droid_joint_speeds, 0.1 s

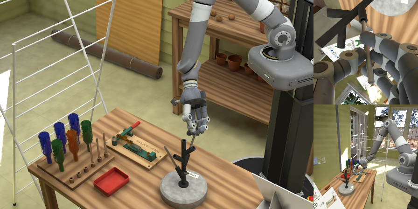R joints 24 40 21 125 -88 -42 -105, 549 170 257, 24 73 -63, -77 -26 -59, 4, tips 0 -11 176, 30 0 175, 0 16 179, -30 4 176. Torso joints 870. Base. Camera 1199 1436 1388, -29 -76 -58, -93 38 -3

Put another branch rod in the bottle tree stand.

[-0.04, 0.06, 0.00, -0.07, 0.00, 0.03, 0.00, 1.00, 0.000, 0.000, 0.000, 0.000, 0.000, 0.000, 0.000, 0.000, 0.000, 0.000, 0.000, 0.000, 0.000, 0.000, 0.000, 0.00]
